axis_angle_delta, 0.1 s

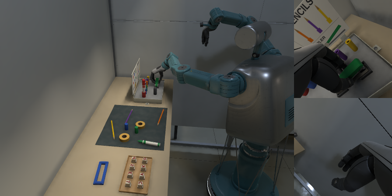R 521 -60 361, 0 0 -100, 81 -58 0, 29, tips 15 25 125, 21 69 125, 4 69 125. L 751 166 59, 2 0 -100, -70 -71 -1, 18, tips 16 -29 124, 21 -62 126, 4 -62 125. Base. Camera -389 1133 776, 69 -53 -50, -61 -79 -1

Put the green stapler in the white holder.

right rotation: 0.62 0.79 -0.02 0.1; gripper: 2.9; thumb: 0.0 0.0 0.0; index: 0.0 0.0 0.0; middle: 0.0 0.0 0.0
left position: 0.0 0.0 0.0; gripper: 1.7; thumb: -0.1 0.1 0.0; index: 0.1 -0.1 0.0; middle: 0.0 -0.1 0.1
base: 0.0 0.0 0.0
